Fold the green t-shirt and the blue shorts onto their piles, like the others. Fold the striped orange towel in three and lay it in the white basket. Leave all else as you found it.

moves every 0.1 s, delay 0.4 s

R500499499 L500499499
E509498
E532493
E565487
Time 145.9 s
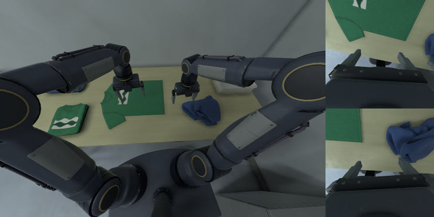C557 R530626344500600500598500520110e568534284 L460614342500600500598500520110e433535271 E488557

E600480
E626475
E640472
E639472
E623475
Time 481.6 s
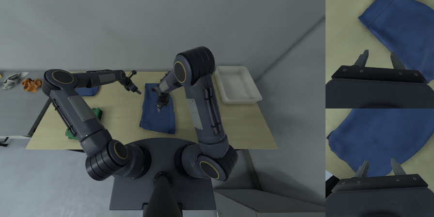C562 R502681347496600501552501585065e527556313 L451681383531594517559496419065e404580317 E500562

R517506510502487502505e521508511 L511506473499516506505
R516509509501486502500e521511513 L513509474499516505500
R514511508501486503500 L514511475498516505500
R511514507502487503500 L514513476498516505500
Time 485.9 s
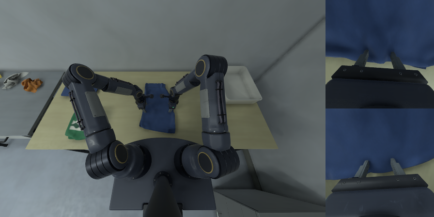C562 R515702357486599500500500600064e546574329 L465702356514599501500501400064e417583326 E500562

R500500499500500500496
R501500499500500500509
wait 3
R500500500
hold
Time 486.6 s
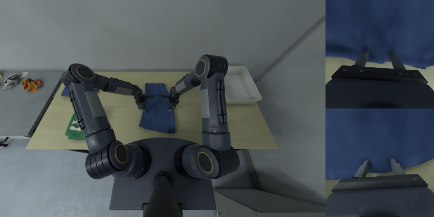C562 R515702356486599500500500600061e547574329 L465702356514599501500501400064e417583326 E500562

hold
R500500499
hold
hold
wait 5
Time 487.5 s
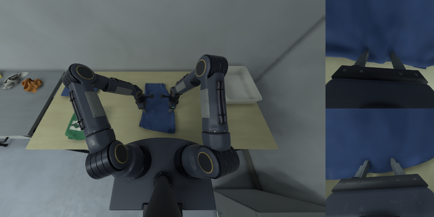C562 R515702356486599500500500600064e546574329 L465702356514599501500501400065e417583326 E500562

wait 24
R500500499500500500494 L500501499500500500493
hold
hold
R500500500 L501500499500500500504
hold
hold
R501500499501500500493 L500501499499500500492
hold
hold
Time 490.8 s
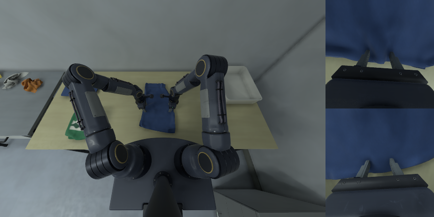C562 R515702357486599500500500600058e546574329 L465702356514599501500501400059e417583326 E500562

R500501500
R500501500500500500494 L501501499500500500494
hold
hold
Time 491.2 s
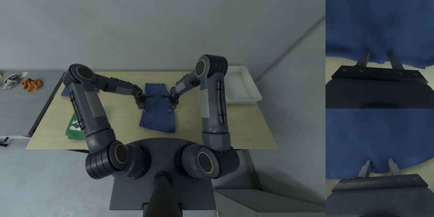C562 R515702357486599500500500600051e546574329 L465702356514599500500500400051e417584326 E500562

R500500499500500500493 L500501499500500500493
hold
R500500500
R500501500500500500493 L500501499500500500493
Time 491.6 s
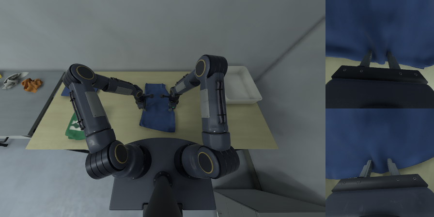C562 R515702357486599500500500600045e546574329 L465702357514599500500500400045e417584326 E500562

hold
hold
R501500499500500500494 L501501499500500500494
hold
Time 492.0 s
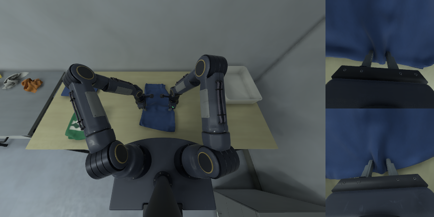C562 R515702357486599500500500600032e546574329 L465702357514599500500500400032e417584326 E500562

R500501500500500500497 L500501499500501500497
R500501500
hold
hold
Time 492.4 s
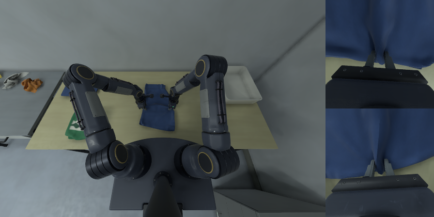C562 R515702357486599500500500600026e546574329 L465702357514599501500501400026e417583326 E500562

R500501499500500500496 L500501499499500500495
hold
hold
hold
R500501500500500500492 L501501499500500500492
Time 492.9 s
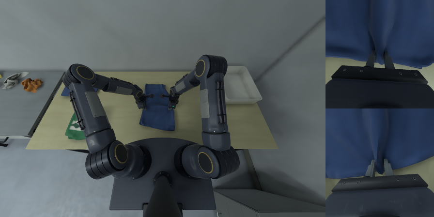C562 R515702357486599500500500600020e546574329 L465702357514599500499501400020e417584326 E500562

hold
L500502499
hold
R501501500500500500494 L500502499500499500494
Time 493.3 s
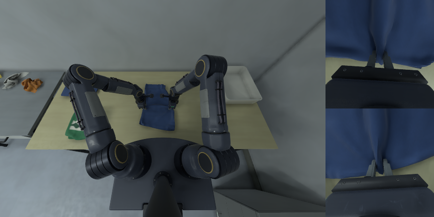C562 R515702357486599500500500600015e546574329 L465702357514599500499500400015e417584326 E500562

hold
R500501500500500500494 L500502499500500500494
R500501500500500500494 L500502499500501500494
R500501499500500500494 L500503499500500500495
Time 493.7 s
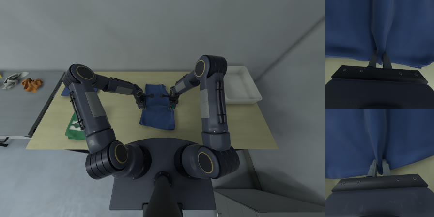C562 R515702357486599500500500600013e546574329 L465702357514599500500500400012e417584327 E500562

L500503499500500500495
L500502499500500500495
hold
hold
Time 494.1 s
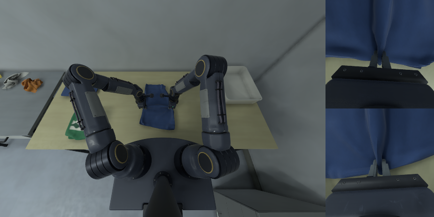C562 R515702358486599500500500600011e546574330 L465702358514599501500501400011e417584327 E500562

L500503498
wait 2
R500495499 L500497499499500500500
R500488500 L500489499
R500479500500499500495 L500480499
R501473500500500500495 L500472499
R501469500501500500495 L500469500
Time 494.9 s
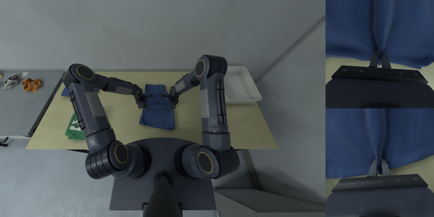C562 R515701357486599500500500600010e546573329 L465701357514599500500501400010e417583326 E500562

R500471501 L500471501501500500500
R500481500 L501481500
hold
hold
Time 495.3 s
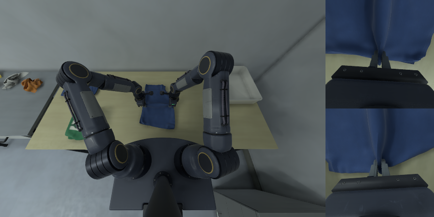C562 R515691358486599500500500600007e548566325 L465691357514599500500500400010e415577322 E500562

hold
hold
L500499499
hold
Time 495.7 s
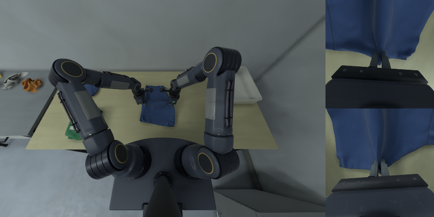C562 R515686358487599500500500600007e549563323 L465686358514599501500501400010e415574320 E500562

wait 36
R500487503502500501500 L500487502502500500500
R500475506504501501500 L500475506504500500500
R500469508504501500500 L501470508504500500500
R501471509504500500500 L501471509503499500500
R500471511503500500500 L500471511503499500500
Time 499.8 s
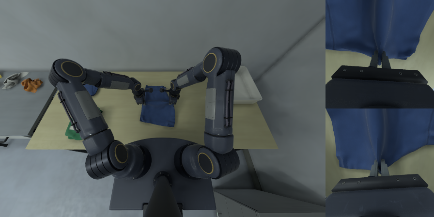C563 R515685358486599501500499600007e550562322 L465685358514599502500502400010e415572319 E500562

R500472511503501500500 L500471512503500500500e496491491
R500471512503501500500 L500471512503500500500
R501471512503500500500 L500471512503499500500
R500472513503500500500e499490490 L501472512504499500500
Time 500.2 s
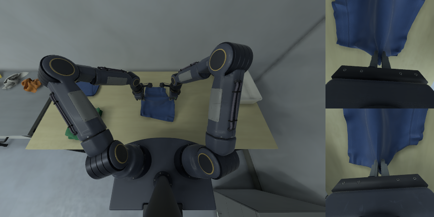C562 R515673363486599507501493600007e551555316 L465673362514599507501507400010e414566315 E500562

R500472514504501500500e498491491 L501472513504500500500
R500473514505501500500 L501473514505500500500
R501473515506501500500 L500473516506499500500
R501473516507501500500 L500473516507499500500
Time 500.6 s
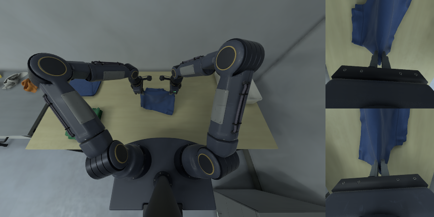C562 R515661368486598511502489599007e552550312 L465661368514598511502511401010e413561311 E500562

R501473517508501500500 L500472517508499500500
R500474518508501500500 L501474518508499500500
R500475519508501500500 L501474519508499500500
R500475520508501500500 L500475520508499500500
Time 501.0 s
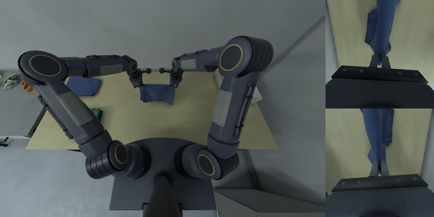C562 R515650375486597519503481598007e553546308 L465650375514597519502519402010e414557308 E500562

R501476521509501500500 L500475521509499500500
R501476521509501500500 L500476521509499500500
R500477521508501500500 L500477521508499500500
R500481518507501500500 L500481517507499500500
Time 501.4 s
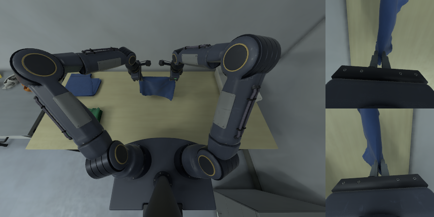C562 R515640383487595530504471595007e553544305 L465640383513594530504530405010e415554306 E500562

R500487513505501500500 L501486513505499500500
R501493506 L501493506
hold
L500499499
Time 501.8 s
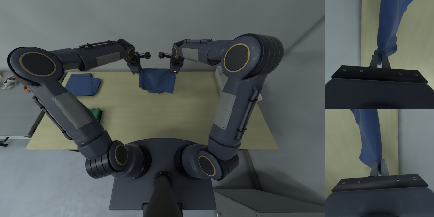C562 R515631392487591540505460592007e552543304 L465631392513591540505540408009e417553305 E500562

R500499498
hold
hold
hold
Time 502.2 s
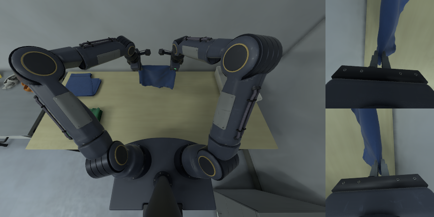C562 R515629394487590542506458591007e552543304 L465629394513590542506542409009e417553306 E500562

R500499498
hold
hold
hold
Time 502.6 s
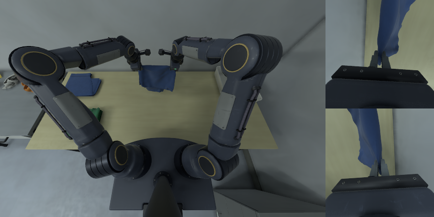C562 R515629394487590542506458591007e552543304 L465629394513590542506542409009e417553306 E500562

hold
B500503500
B500509500
B500518500
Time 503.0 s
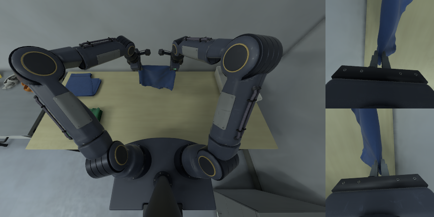C562 R515629394487590542506458591007e552543304 L465629394513590542506542409009e417553306 E500562

B501526500
R498498499 B501533500
B501540500
B501548500
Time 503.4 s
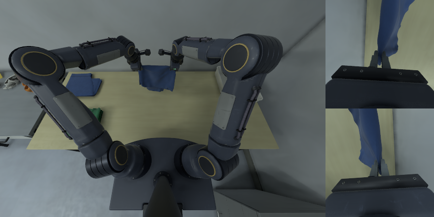C562 R515629394487590542506458591007e551543304 L465629394512590542505542409009e416553306 E500562

B501553500
B501560500
B502563500
B502567500
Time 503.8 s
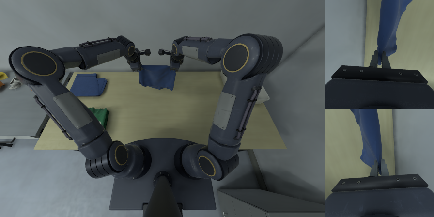C562 R515629394487590542506458591007e551543304 L465629394512590542506542409009e417553306 E500562

B502569501
B501573500
B501575500
B502575500
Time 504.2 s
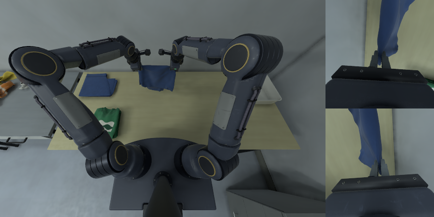C562 R515629394487590542506458591007e552543304 L465629394513590542506542409009e417553306 E500562

B502574501
B502573500
B501571500
B501567500
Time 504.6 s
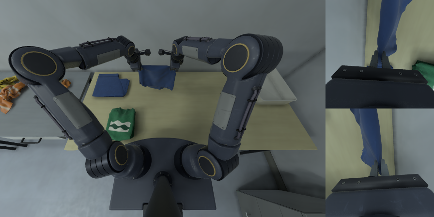C562 R515629394487590542506458591007e552543304 L465629394513590542506542409009e417553306 E500562

B501563500
B502557500
B502552500
B501546500
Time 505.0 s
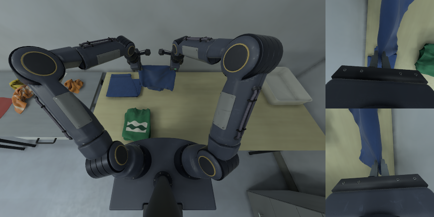C562 R515629394487590542506458591007e552543304 L465629394513590542506542409009e418553306 E500562

B501538500
B501531501
B500524500
B500515500
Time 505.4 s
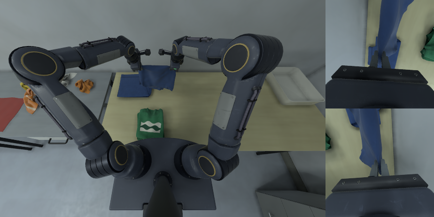C563 R515629394487590542506458591007e552543303 L466629394513590542506542409009e418553305 E500562

B500508500
hold
hold
hold
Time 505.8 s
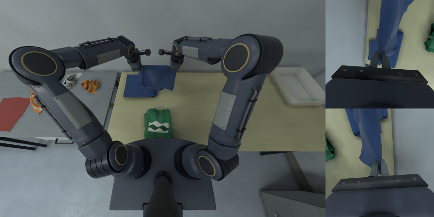C562 R516629394487590542506458591007e553543304 L466629394513590542506542409009e418553306 E500562

hold
L500499499
hold
hold
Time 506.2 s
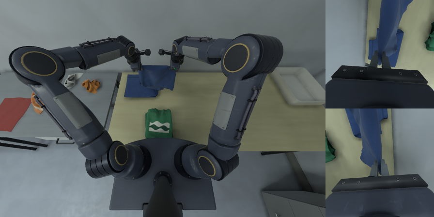C562 R515629394487590542506458591007e552543304 L465629394513590542506542409009e417553306 E500562

hold
hold
hold
hold
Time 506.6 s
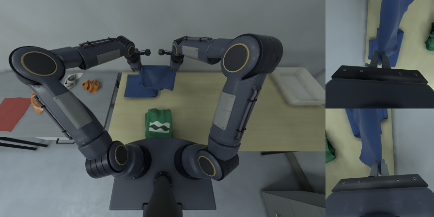C562 R515629394487590542506458591007e552543304 L465629394513590542506542409009e417553306 E500562

hold
hold
R498499502501500500500 L497498502501500500500
R494498507503500501500 L493497506503500500500
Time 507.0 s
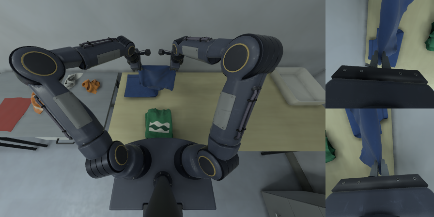C562 R515629394487590542506458591007e552543304 L465629394513590542506542409009e417553306 E500562

R489497512504501501500 L489497512504499500500
R486496515505501501500 L486497516505499500500
R485497517506501501500 L484497517505499500500
R485497517506501501500 L484496517506499500500
R485497517506501501500 L485496517506499500500
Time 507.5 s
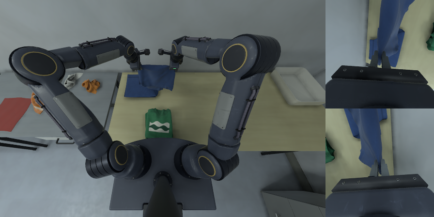C562 R513629396487589544506457590007e550544305 L463629396513589544506544410009e417554306 E500562

R485497517506501501500 L485497517506500500500
R486497517506501502500 L485497517506499500500
R486497517506501502500 L485497518506499500500
R487497517506501501500 L486497518506499500500
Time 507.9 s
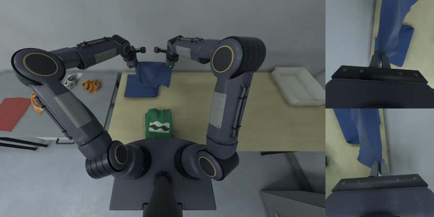C562 R507628403486585551508450586007e545547308 L457628403512585550507550414009e415556307 E500562

R486497518506501501500 L486497518506499500500
R485497518506501502500 L486497518506499500500
R486497518506501502500 L486497518507499500500
R487498518507501501500 L486498518507499500500
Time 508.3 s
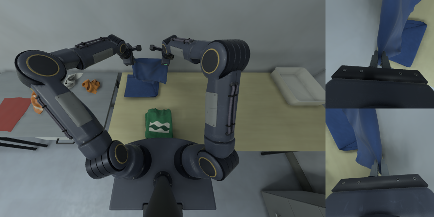C562 R501628411485581557510444582007e539551311 L451628411512581557508556418009e413558308 E500562

R487498518507502501500 L486498518507499500500
R487498518507502502500 L487497519507499501500
R487497519508502502500 L487498519507499501500
R488499519508502501500 L487498519508499501500
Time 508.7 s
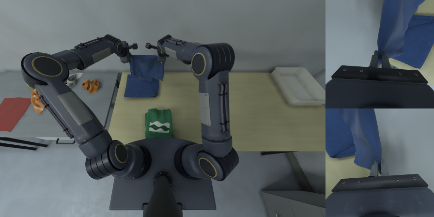C563 R494627419485576564513438577007e534556315 L445627419511576564509563423009e412562310 E500562

R487499518508502501500 L487499518508499501500
R488500518508502501500 L488500518508499501500
R488500519508501501500 L488500518508499501500
R489502519508502501500 L488501518509499501500
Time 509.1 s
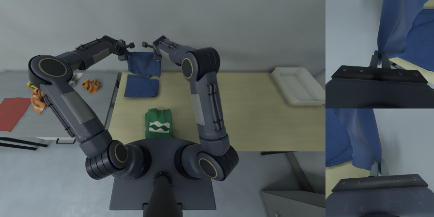C563 R489627428485569571516431570006e527562318 L439627428510570571510570429009e411566313 E500562

R489502519508502502500 L488501519509499501500
R488502518508502502500 L488502519508499501500
R490502518508502501500 L489502518508499501500
R490503518509502501500 L490502518508499501500
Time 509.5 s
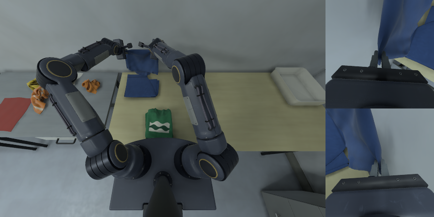C563 R483627436486561578518424562006e520571321 L433627436508562578509578438009e411570316 E500562

R490503518509502501500 L490502517508499501500
R492502514507501501500 L492503514507499500500
R495501509505501501500 L495502510505499500500
R499499504 L498499504
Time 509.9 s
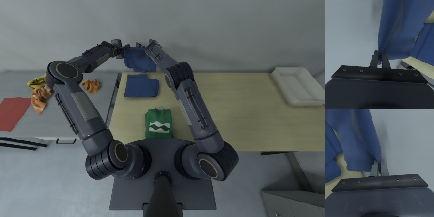C563 R478629444488552585521418553006e514583324 L428629444506553585509584447009e412577320 E500562

L500498500502500501500
hold
hold
hold
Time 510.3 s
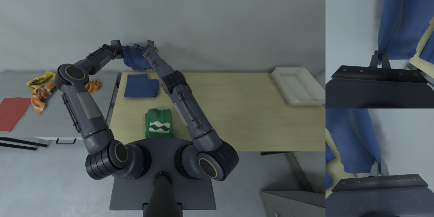C563 R475631450489544589523414546006e513594326 L425631450505546589510588454009e413582323 E500562

hold
L502498498
R503498497
hold
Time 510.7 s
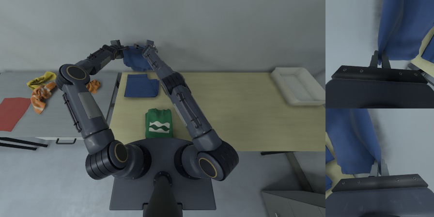C563 R474630450489544589523414546006e513594326 L424631450505545589509589455009e413581323 E500562

L502498498
hold
hold
hold
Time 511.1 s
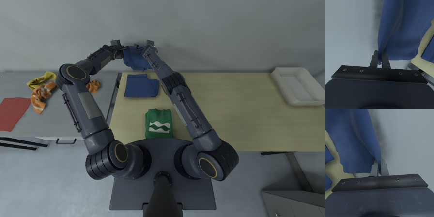C563 R475630450489544589523414546006e513593326 L425630450505545589509589455009e413581323 E500562

hold
hold
hold
hold
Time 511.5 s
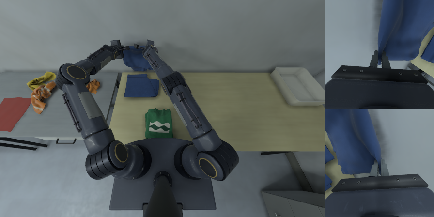C563 R475630450489544589523414546006e513593326 L425630450505545589509589455009e413581323 E500562

hold
hold
hold
hold
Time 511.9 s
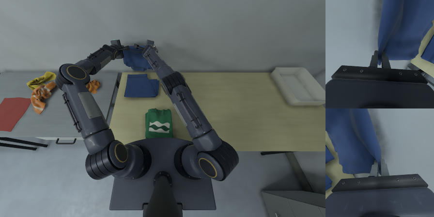C563 R475630450489544589523414546006e513593326 L425630450505545589509589455009e413581323 E500562

hold
R502499498 L501499498
R502503498 L501502498500500500500
R502507497 L501507498
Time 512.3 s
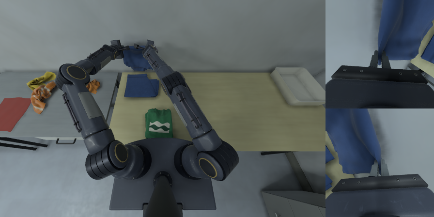C563 R475630450489544589523414546006e513593326 L425630450505545589509589455009e413581323 E500562

R501513496 L501512497
R501516495500500501500 L502516495499500500500
R502517493499500500500 L501516494
R502516491499499500500 L501516492499500500500
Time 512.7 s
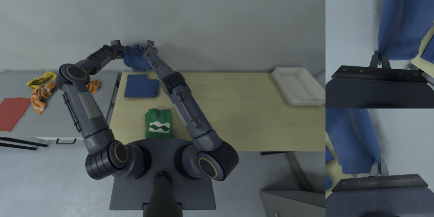C563 R475632450489544589523414546006e513594326 L425631450505545589509589454009e413581323 E500562

R501514487498499500500 L502514487499500499500
R502512484498500499500 L502511484498500499500
R501509482499500499500 L502509482
R501510482499500499500 L501511481498500499500
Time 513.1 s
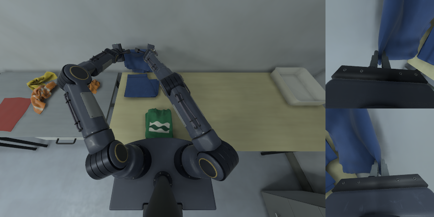C563 R475639448488545588523415547006e511593325 L425639449505547588509588453009e414582324 E500562

R502510483498500499500 L502510482
R502512483498500499500 L501512483498501500500
R502512483498500499500 L501511484498501500500
R501513483498499499500 L500513483497500500500
